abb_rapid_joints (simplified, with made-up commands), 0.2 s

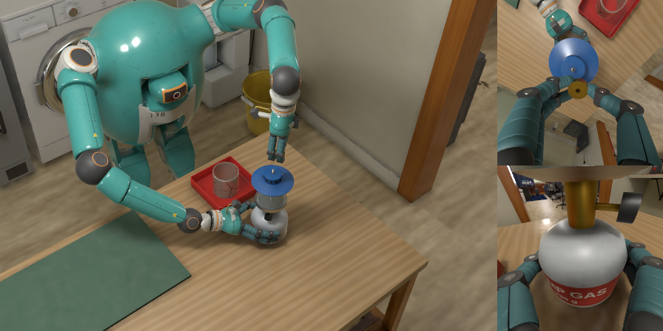R joints 84 37 -96 71 41 24 126, 592 69 44, 31 92 -25, 95 -32 2, 100, tips 0 -55 147, 12 62 148, -12 61 148. L joints 137 33 -121 50 -39 87 158, 595 90 312, 0 0 -100, -60 80 0, 16, tips 0 16 144, 12 -17 146, -12 -17 146. Torso joints 454. Base. Camera 1521 -653 1469, -57 40 -71, 55 84 3
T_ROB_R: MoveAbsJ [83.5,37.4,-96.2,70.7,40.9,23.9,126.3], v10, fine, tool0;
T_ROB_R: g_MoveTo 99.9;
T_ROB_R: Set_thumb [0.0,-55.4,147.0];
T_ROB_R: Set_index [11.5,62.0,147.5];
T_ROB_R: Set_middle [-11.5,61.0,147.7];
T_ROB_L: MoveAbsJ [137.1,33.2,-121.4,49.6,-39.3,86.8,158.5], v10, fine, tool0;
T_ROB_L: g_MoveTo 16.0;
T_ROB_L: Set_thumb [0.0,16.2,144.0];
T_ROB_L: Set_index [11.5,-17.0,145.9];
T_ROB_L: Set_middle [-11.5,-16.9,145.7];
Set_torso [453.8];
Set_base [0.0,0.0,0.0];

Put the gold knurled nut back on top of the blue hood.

T_ROB_R: MoveAbsJ [83.2,37.2,-96.5,70.4,40.7,23.7,126.1], v40, fine, tool0;
T_ROB_R: g_MoveTo 85.0;
T_ROB_R: Set_thumb [0.0,-30.1,146.7];
T_ROB_R: Set_index [11.5,39.2,149.1];
T_ROB_R: Set_middle [-11.5,36.8,149.5];
T_ROB_L: MoveAbsJ [137.0,31.5,-120.8,48.1,-38.7,87.0,159.6], v100, fine, tool0;
T_ROB_L: g_MoveTo 1.2;
T_ROB_L: Set_thumb [0.0,-3.5,135.1];
T_ROB_L: Set_index [11.5,1.1,138.9];
T_ROB_L: Set_middle [-11.5,-0.1,138.9];
Set_base [0.0,0.1,0.0];
